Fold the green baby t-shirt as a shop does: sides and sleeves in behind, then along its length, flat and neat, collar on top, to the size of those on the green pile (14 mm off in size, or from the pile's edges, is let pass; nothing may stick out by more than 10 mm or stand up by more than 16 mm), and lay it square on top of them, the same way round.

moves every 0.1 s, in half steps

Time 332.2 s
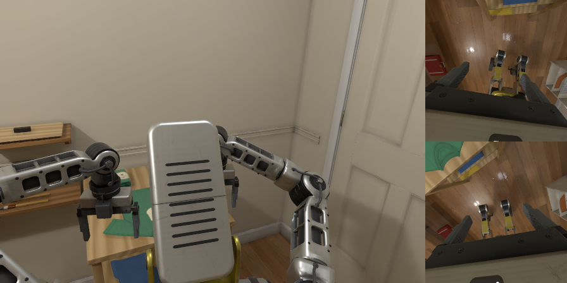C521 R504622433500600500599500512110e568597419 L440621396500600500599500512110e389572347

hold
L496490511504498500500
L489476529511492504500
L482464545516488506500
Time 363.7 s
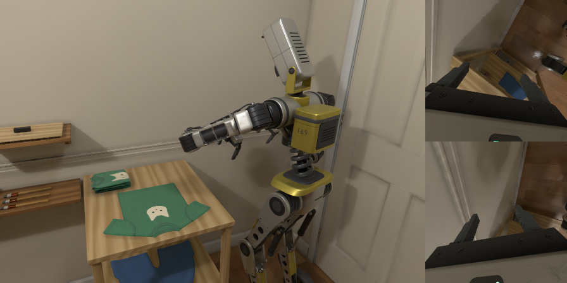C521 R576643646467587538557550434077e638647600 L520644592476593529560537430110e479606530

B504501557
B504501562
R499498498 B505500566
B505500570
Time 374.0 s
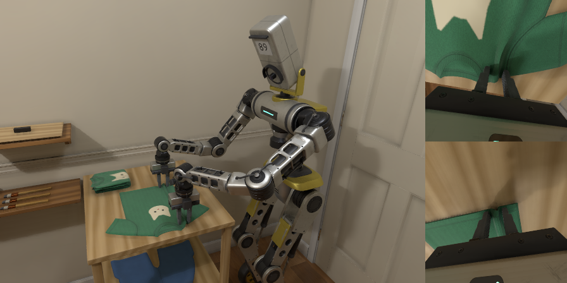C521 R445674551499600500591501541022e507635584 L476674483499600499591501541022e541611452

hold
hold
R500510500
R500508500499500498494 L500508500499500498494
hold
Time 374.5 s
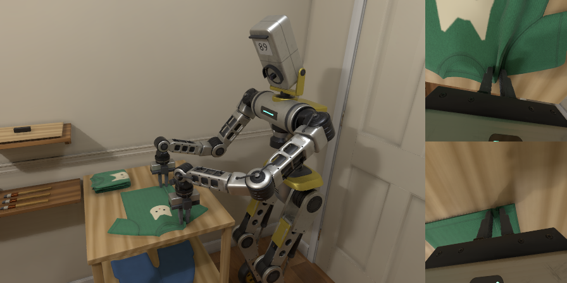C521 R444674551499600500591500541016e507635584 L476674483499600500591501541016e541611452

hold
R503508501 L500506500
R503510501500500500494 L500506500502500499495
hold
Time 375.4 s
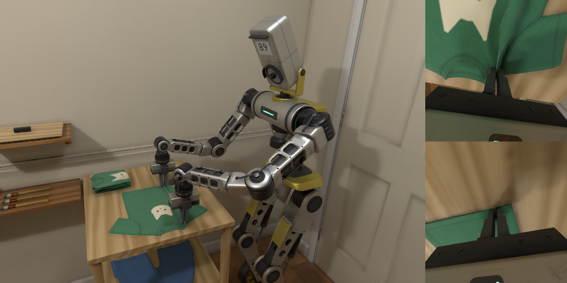C521 R445674551500600500591500541007e507635584 L476674483500600500591500541005e541611452

L500508500
R501508502
L502508499
hold
hold
hold
hold
L502506499
hold
hold
L502508499
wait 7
L502506499
hold
hold
L501508497
hold
hold
L502506499
hold
hold
hold
L502508499
hold
hold
hold
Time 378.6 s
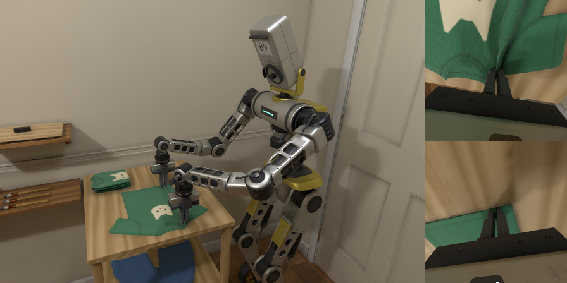C521 R445674551500600500591500541007e507635584 L476674483500600500591501541005e541611452

L502506499
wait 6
R503506501
hold
R501508502
hold
hold
L500508500
hold
hold
hold
L502506499
hold
hold
hold
R501506502
hold
R500508500
hold
hold
R500500500500500500500 L499498498498500501500
R498490501499500503500 L497490497
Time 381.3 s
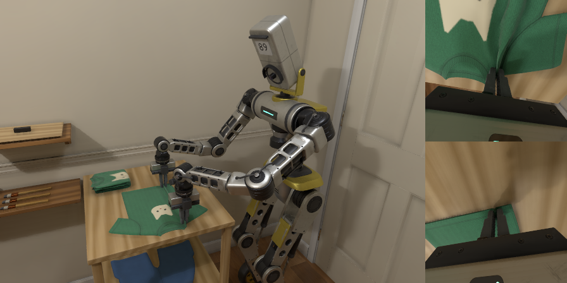C521 R445674551500600500591500541007e507635584 L476674483500600500591501541005e541611451

R496480500498500505495 L496480495499498503495
R495472498498500505500 L494472496498498505500
R494468496498500505500 L494470496498500505500
R493468499498500505500 L494470496498500505500
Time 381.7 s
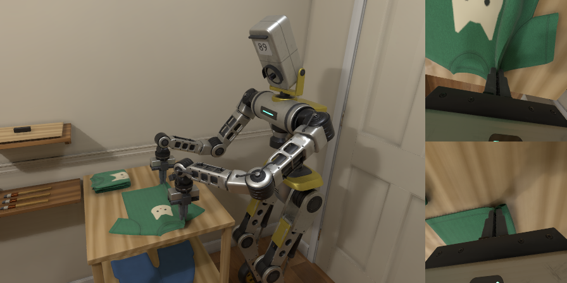C521 R444669551496600498591504541003e507634584 L475669482496600498591504541004e541609450

R493470499498500505500 L495470498498500505500
R495472498 L495470498497500503500
R495474498499500503500 L495474498497500503500
R495480498497500503500 L497480497
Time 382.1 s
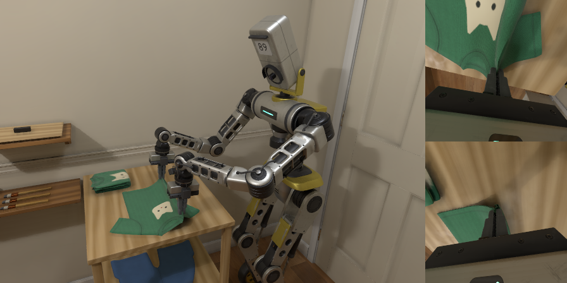C521 R443663550494600497591507541003e506633584 L474663482493600496591508541004e540607448

R497490499499500503500
hold
R500500500 L500500500
hold
R500498500 L500498500501500502500
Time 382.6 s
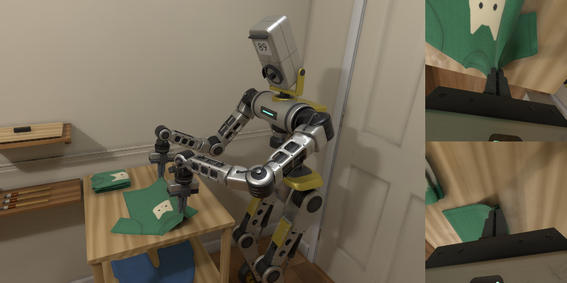C521 R442661550492600497591509541003e505633584 L474661482493600496591508541004e540607448

R500490500499500503500 L497490499500500504500
R497480499496500506500 L497482499496500506500
R496474500497500508500 L496472500495500509500
R495468498497500508500 L495468498495500509500
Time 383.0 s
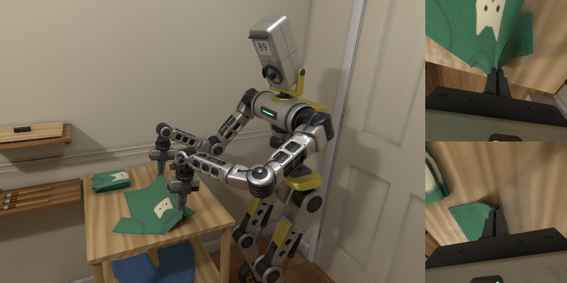C521 R442657550488599495590513541003e505633584 L473657482488599494590513541004e541606446

R494464496496500511500 L495464498495500509500
R495462498494500511500 L495462498496500511500
R495460498494500511500 L495460498496500511500
R495460498494500511500 L494460496494500511500
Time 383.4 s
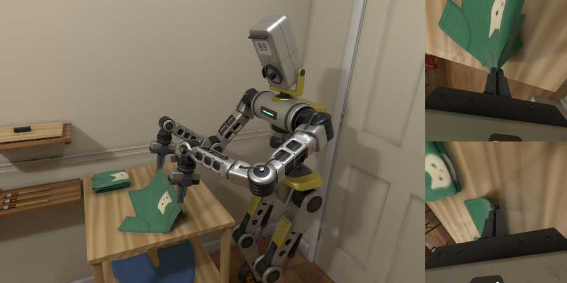C521 R440650549481598492589520540003e505633584 L472650481481598492589520540004e541603444

R495462498496502511500 L495462498494500511500
R495466498495502509500 L495466498496502511500
R495470498495500509500 L495470498497502508500
R497476497497498508500 L497476499498500505500
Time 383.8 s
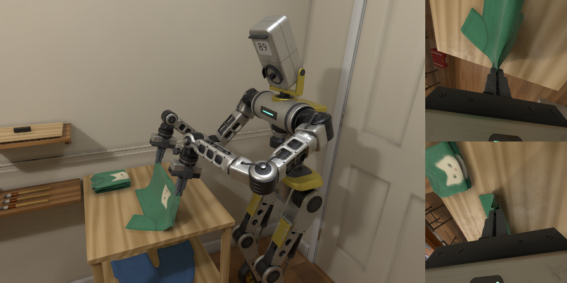C521 R439642549474596488588528538003e504632584 L471642481474596488588529539004e541600443

R497486499 L500486500498500505500
L499496498499500503500
hold
hold
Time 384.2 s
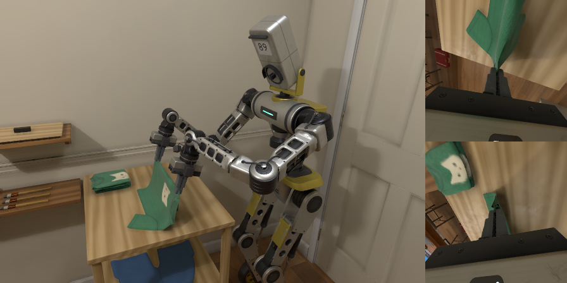C521 R439639549472595487587531539003e504632584 L471639481471595488587531539004e541600442

hold
hold
hold
hold
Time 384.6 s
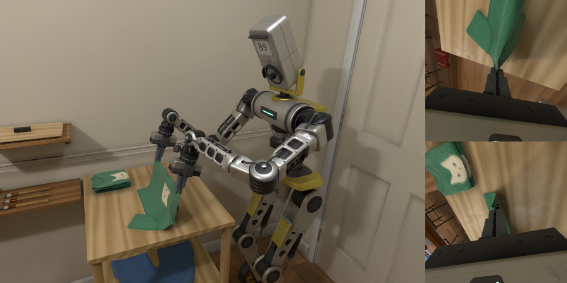C521 R439639549472595487587531539003e504632584 L471639481471595488587531539004e541600442

hold
hold
hold
R504508500 L503508503
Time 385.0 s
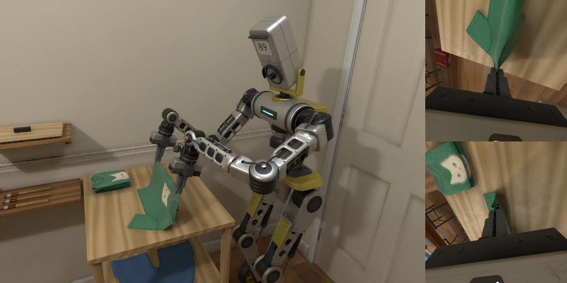C521 R439639549472595487587531539003e504632584 L471639481471595488587531539004e541600442

R508518503499502503500 L507518506499500503500
R511524506498502505500e521518519 L511526506497500503500
R517528508496500506500 L516528506495500504500
R524526511496500506500 L524524511496500506500
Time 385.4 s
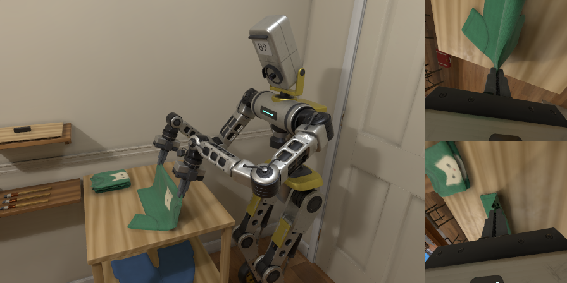C521 R442644550469594486586534538003e508636587 L473644482469594486586534538004e543603442

R533520516497500508500 L535520515497498508500
R538516518497500508500 L540518517497500508500e519512488
R541518519497500508500 L540520517497500508500
R536522517495500509500 L535522515495500509500
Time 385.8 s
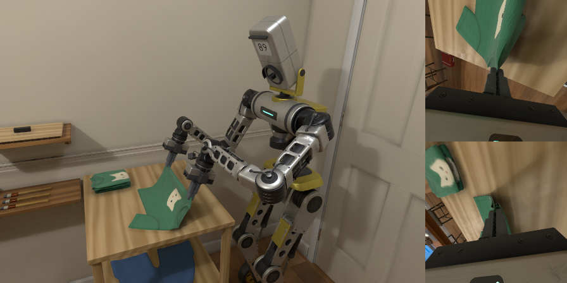C521 R450649553464592484584540537003e519642592 L481649486464592484584540537004e547606439

R531526515495500509500 L531524515495500509500
R527528512497500508500 L528528514497500508500
R524526511497500508500 L524528511497500508500
R519522509497500508500 L519522509496500506500
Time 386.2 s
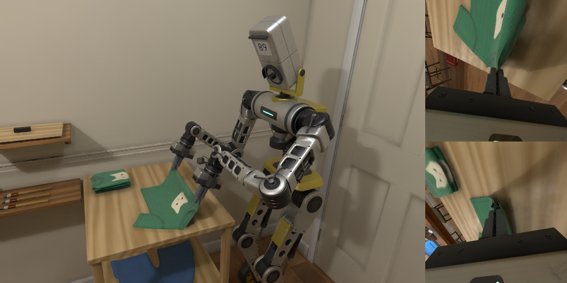C521 R457655556457588481581547536003e530646598 L488655489457588481581547536004e551610439

R511516506 L513514505498500505500
R505508502 L506508504
hold
R500500500 L500500500
hold
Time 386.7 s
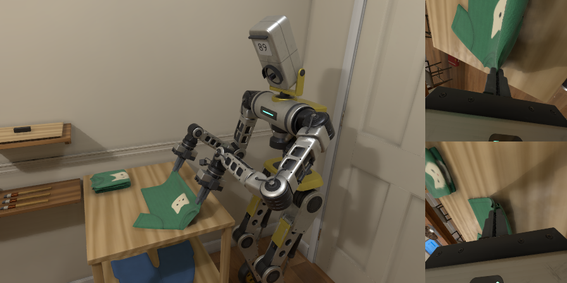C521 R458657557456588480580548536003e534647599 L489656489456588480580548536004e552612439

hold
hold
R508512503496500506500 L508512503498500505500
R517528508494500511500 L516528506495500509500
R525536513495500513500 L524538509492500512500
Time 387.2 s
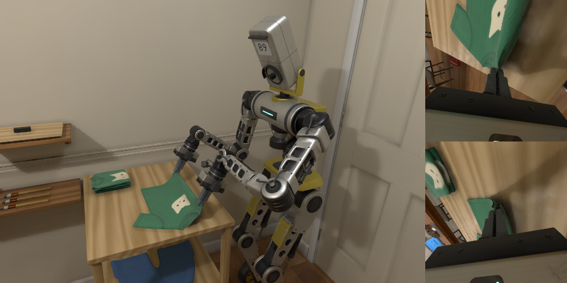C521 R459659557454586479579551535003e540647601 L490658490454586479579550535004e553614439

R528538514494500516500e575498537 L526538510493500514500
R528530514495500513500e567494534 L526530510495500513500
R525520513496500511500 L524520511495500509500
R522514510497500508500 L524516509496500506500
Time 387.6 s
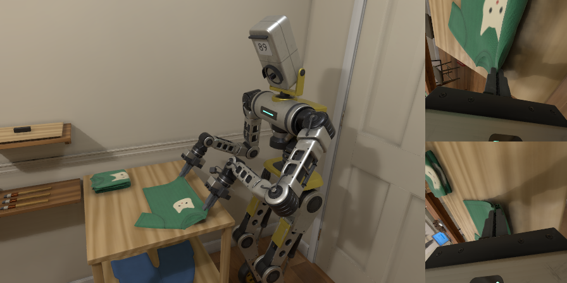C521 R466666561445580475573560532003e555646608 L497666492446580475573560533004e557618441

R522514510498500505500 L524512509498500505500
R524512511497500503500 L524512509498500505500
R524512511498500505500 L523512512498500505500
R525514513 L525514513
